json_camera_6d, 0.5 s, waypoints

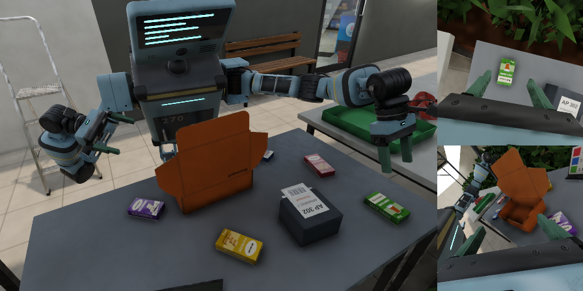R -299 -32 755, 97 24 5, -17 81 -56, 110. L 469 46 632, 24 95 18, -89 29 -36, 76. Base. Camera 572, -6 -84 -54
{"right": {"position": [-0.299, -0.032, 0.755], "rotation": [0.175, -0.533, -0.828, -0.174, 0.811, -0.558], "gripper": 0.110}, "left": {"position": [0.469, 0.046, 0.632], "rotation": [0.393, 0.074, -0.917, -0.887, 0.295, -0.356], "gripper": 0.076}, "base": [0.000, 0.000, 0.000]}

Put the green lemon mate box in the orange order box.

{"right": {"position": [-0.299, -0.032, 0.755], "rotation": [0.175, -0.533, -0.828, -0.174, 0.811, -0.558], "gripper": 0.110}, "left": {"position": [0.474, 0.131, 0.686], "rotation": [0.393, 0.074, -0.917, -0.887, 0.295, -0.356], "gripper": 0.076}, "base": [0.000, 0.000, 0.000]}
